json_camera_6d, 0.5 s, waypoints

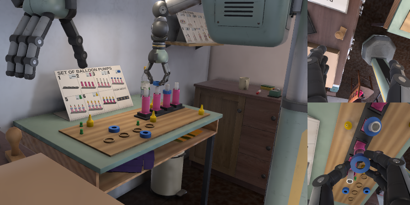R 15 -99 1256, -5 96 27, 97 10 -20, 36, tips 0 -25 145, 23 19 145, 0 29 147, -23 20 145. L -188 -73 518, -5 96 26, 47 -21 86, 126, tips 0 76 145, 23 -74 147, 0 -74 147, -23 -74 147. Base. Camera 398, 5 -96 -26
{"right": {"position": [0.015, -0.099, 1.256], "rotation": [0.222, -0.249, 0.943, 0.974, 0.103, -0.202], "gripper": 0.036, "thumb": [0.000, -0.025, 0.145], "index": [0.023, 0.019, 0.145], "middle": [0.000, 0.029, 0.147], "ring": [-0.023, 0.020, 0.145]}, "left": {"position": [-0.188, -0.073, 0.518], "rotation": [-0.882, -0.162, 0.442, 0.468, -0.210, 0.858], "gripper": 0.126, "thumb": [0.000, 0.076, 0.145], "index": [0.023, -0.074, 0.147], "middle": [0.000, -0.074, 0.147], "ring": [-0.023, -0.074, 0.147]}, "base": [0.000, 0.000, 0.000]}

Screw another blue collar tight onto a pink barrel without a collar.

{"right": {"position": [0.016, -0.088, 1.259], "rotation": [0.222, -0.248, 0.943, 0.974, 0.102, -0.202], "gripper": 0.022, "thumb": [0.000, -0.014, 0.142], "index": [0.023, 0.019, 0.145], "middle": [0.000, 0.015, 0.144], "ring": [-0.023, 0.018, 0.145]}, "left": {"position": [-0.189, -0.072, 0.518], "rotation": [-0.882, -0.162, 0.442, 0.468, -0.211, 0.858], "gripper": 0.126, "thumb": [0.000, 0.076, 0.145], "index": [0.023, -0.074, 0.147], "middle": [0.000, -0.074, 0.147], "ring": [-0.023, -0.074, 0.147]}, "base": [0.000, 0.000, 0.000]}
